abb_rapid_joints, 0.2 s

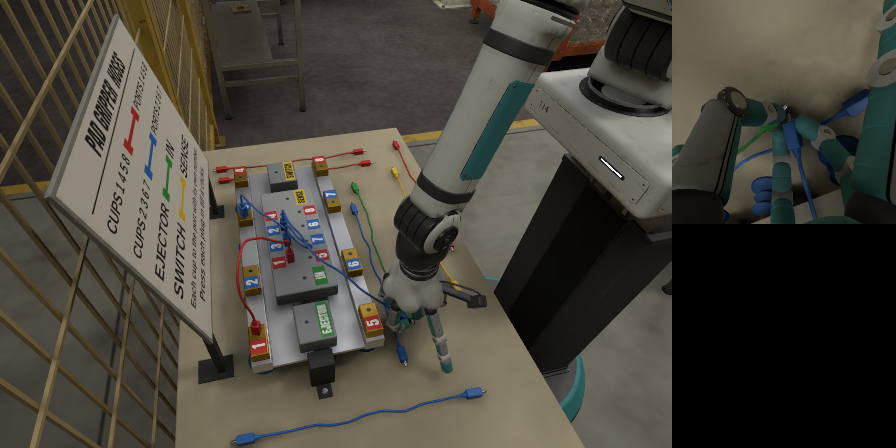R joints -22 46 113 3 23 25, 475 175 21, -5 0 -100, 99 -9 -5, 16, tips 0 -13 141, 104 -34 137, 13 12 144, -13 13 144, -104 -33 137. Torso joints 806. Base. Camera 698 517 668, -16 -67 -73, -97 23 1
MoveAbsJ [-22.1,46.4,113.2,2.9,23.1,24.5], vmax, fine, tool0;
g_MoveTo 15.9;
Set_thumb [0.0,-12.5,141.2];
Set_index [104.0,-34.0,136.7];
Set_middle [12.8,11.9,143.6];
Set_ring [-12.6,12.6,143.8];
Set_little [-103.6,-33.5,137.0];
Set_torso [806.2];
Set_base [0.0,0.0,0.0];

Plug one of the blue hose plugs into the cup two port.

g_MoveTo 0.4;
Set_thumb [0.0,-10.6,140.8];
Set_index [98.0,-32.0,140.7];
Set_middle [7.3,10.3,141.4];
Set_ring [-6.6,8.6,140.8];
Set_little [-97.6,-31.5,141.0];
Set_base [0.0,-0.2,0.0];
